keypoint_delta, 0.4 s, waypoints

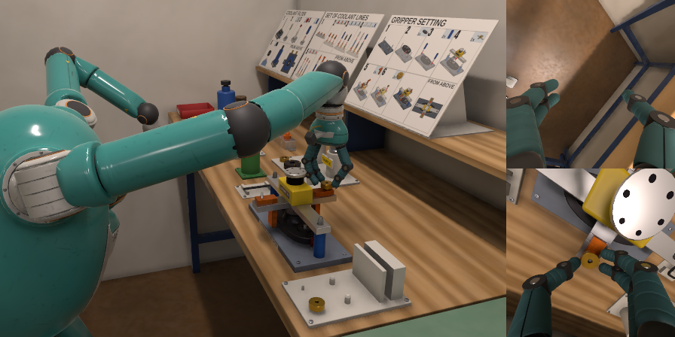R 165 394 973, 0 100 0, -79 0 61, 27, tips 0 -23 145, 12 23 147, -12 19 146. L -324 561 1502, 8 94 34, 53 -33 78, 94, tips 0 56 146, 12 -54 147, -12 -55 147. Base. Camera 1417, 0 35 94, 100 1 0

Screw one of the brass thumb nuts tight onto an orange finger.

R501506501515499537487500461t500500500i500500500m500503500 L500500500502499504497502496t500500500i500500500m500499500 B500500500
